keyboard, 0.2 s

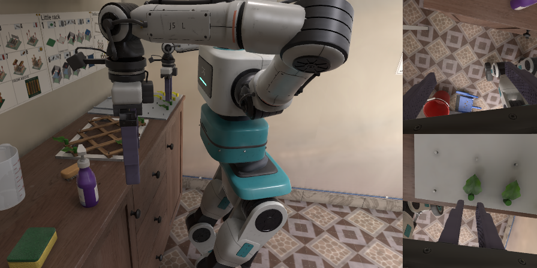R -155 453 1415, 0 100 0, 14 0 99, 23. L -128 291 499, 0 100 0, -20 0 98, 128. Base. Camera 529, 2 42 91, 100 -4 0

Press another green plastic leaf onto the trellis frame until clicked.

R> d1 w1
